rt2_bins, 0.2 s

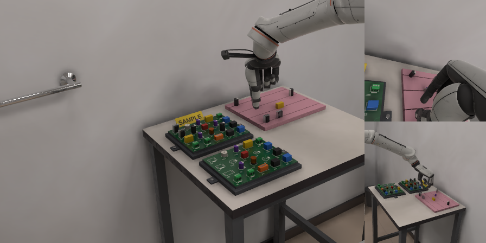R 728 -33 74, 2 -2 -100, 86 -52 3, 4, tips 21 48 176, 22 85 178, 9 62 106, -14 57 94, -30 55 85. Base. Camera -331 739 654, 81 -39 -44, -47 -88 -8

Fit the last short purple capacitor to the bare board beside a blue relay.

0 140 116 128 128 128 158 247 128 128 128 128 128 128 128 128 128 128 128 128 128 128 128 128 128 128
